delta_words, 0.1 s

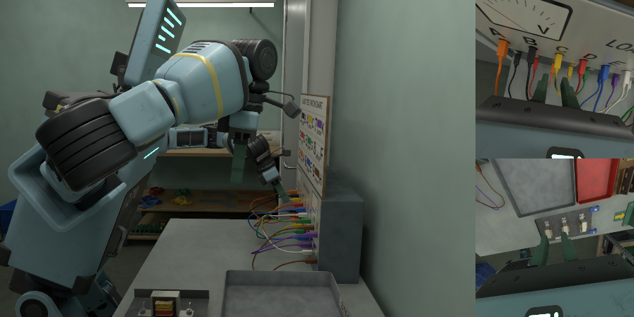R -1 158 644, -12 99 1, -1 0 -100, 25. L 166 374 1194, 50 86 -3, -3 -2 -100, 25. Base. Camera 508, 0 19 98, 100 0 0

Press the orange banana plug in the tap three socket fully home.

R right 0 L right 7 down 31 tipaway 0 B500500500
